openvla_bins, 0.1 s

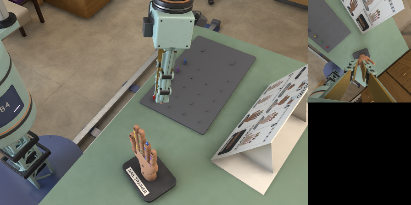R 21 -28 864, -8 77 63, 12 64 -76, 16. Base. Camera 968, -5 -63 -78

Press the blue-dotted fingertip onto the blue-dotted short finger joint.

125 134 124 132 137 138 12 128 128 128
